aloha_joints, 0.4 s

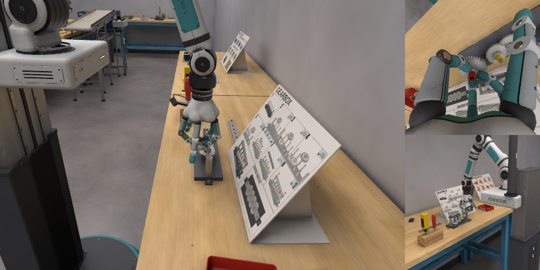R joints 5 39 120 0 21 -12, 492 -35 966, -1 0 -100, 99 12 -1, 16, tips 0 -16 132, 99 -32 140, 9 13 132, -9 13 133, -103 -34 138. Torso joints 866. Base. Camera 481 -791 1372, 2 90 -44, 100 -1 3
[0.084, 0.683, 2.093, 0.001, 0.372, -0.204, 0.10, 0.000, -0.016, 0.132, 0.099, -0.032, 0.140, 0.009, 0.013, 0.132, -0.009, 0.013, 0.133, -0.103, -0.034, 0.138, 0.866, 0.000, 0.000, 0.000]

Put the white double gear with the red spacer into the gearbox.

[0.029, 0.741, 2.008, 0.008, 0.396, -0.174, 0.00, 0.000, -0.013, 0.130, 0.095, -0.031, 0.142, 0.008, 0.011, 0.131, -0.008, 0.011, 0.131, -0.102, -0.033, 0.138, 0.866, 0.000, 0.000, 0.000]
